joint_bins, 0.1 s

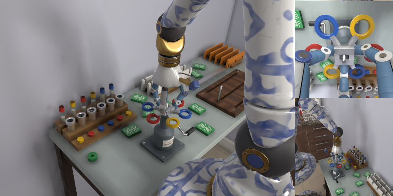R joints -2 12 -21 127 4 44 -81, 378 -103 166, -4 -1 -100, 50 86 -3, 33, tips 0 -25 146, 23 14 146, -18 11 145. Torso joints 533. Base. Camera -12 408 653, 55 -60 -58, -71 -70 5

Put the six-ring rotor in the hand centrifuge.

128 128 128 128 128 128 128 67 128 127 128 129 129 128 127 129 128 128 128 128 128
